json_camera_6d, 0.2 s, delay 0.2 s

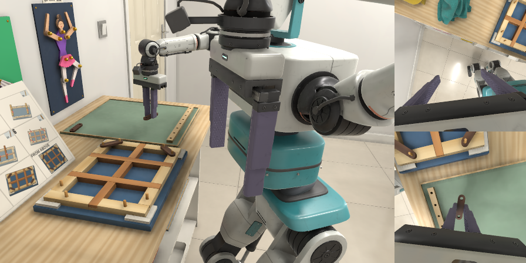R -187 -70 1233, -4 91 42, -85 -25 46, 21. L 53 42 454, -3 91 41, -28 -40 87, 128. Base. Camera 537, 3 -91 -41
{"right": {"position": [-0.187, -0.070, 1.233], "rotation": [-0.524, 0.340, -0.781, -0.851, -0.250, 0.462], "gripper": 0.021}, "left": {"position": [0.053, 0.042, 0.454], "rotation": [-0.960, 0.084, -0.266, -0.277, -0.405, 0.872], "gripper": 0.128}, "base": [0.000, 0.000, 0.000]}

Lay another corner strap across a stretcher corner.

{"right": {"position": [-0.181, -0.026, 1.138], "rotation": [-0.603, 0.307, -0.736, -0.797, -0.275, 0.538], "gripper": 0.000}, "left": {"position": [0.053, 0.042, 0.454], "rotation": [-0.960, 0.084, -0.266, -0.277, -0.405, 0.871], "gripper": 0.128}, "base": [0.000, 0.000, 0.000]}
